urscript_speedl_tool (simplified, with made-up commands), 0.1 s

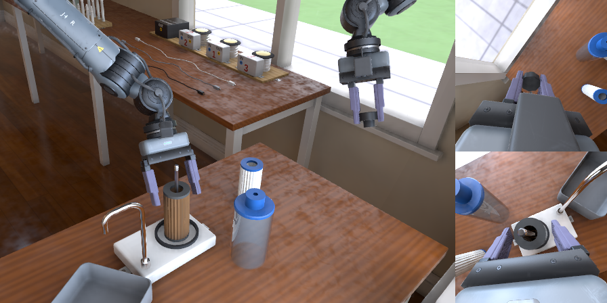R -75 528 673, 28 82 -49, -87 1 -49, 80. L 307 353 731, 15 85 -50, -90 33 28, 34. Base. Camera 1470, 3 53 85, 100 -6 0

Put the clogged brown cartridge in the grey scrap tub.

right: speedl(in_tool([-0.001, 0.003, 0.010, 0.00, 0.00, 0.00]), a=5)
right: rq_move(37)
left: speedl(in_tool([0.000, 0.000, 0.000, 0.00, 0.00, 0.00]), a=5)
left: rq_move(251)
set_base([0.000, 0.000, 0.00])
